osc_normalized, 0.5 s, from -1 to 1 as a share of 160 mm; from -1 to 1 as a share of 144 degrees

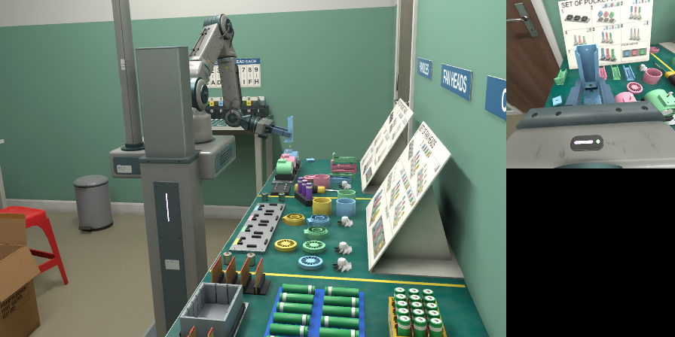R 340 -301 947, -1 -96 -27, -100 1 -1, 30. Base. Camera -1531 -552 1285, 95 20 -24, 20 -98 -4

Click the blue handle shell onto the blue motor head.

[-0.011, 0.005, -0.026, -0.005, 0.001, 0.001, 1.00, 0.000, 0.000, 0.000]
